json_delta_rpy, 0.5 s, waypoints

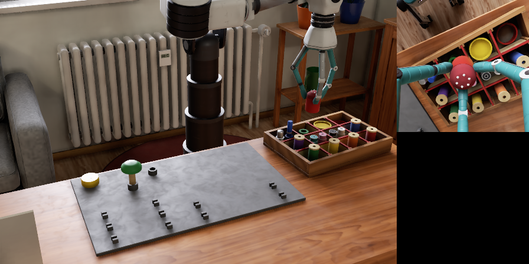R 459 78 976, 0 0 -100, 87 50 -1, 34, tips 0 -23 199, 20 12 198, -20 12 199. Base. Camera 1405 -830 1534, -77 44 -46, 50 87 -1

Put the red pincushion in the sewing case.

{"arm": {"position": {"x": 2.9, "y": 110.2, "z": -46.3}, "rotation": {"roll": 0.4, "pitch": -0.4, "yaw": 0.0}, "grip": 0.11, "thumb": {"thumb_x": 0.0, "thumb_y": 14.8, "thumb_z": -4.1}, "index": {"index_x": -19.7, "index_y": -10.5, "index_z": -7.0}, "middle": {"middle_x": 20.7, "middle_y": -12.0, "middle_z": -7.0}}, "base": {"forward": 0.0, "left": -0.1, "turn_left": 0.0}}
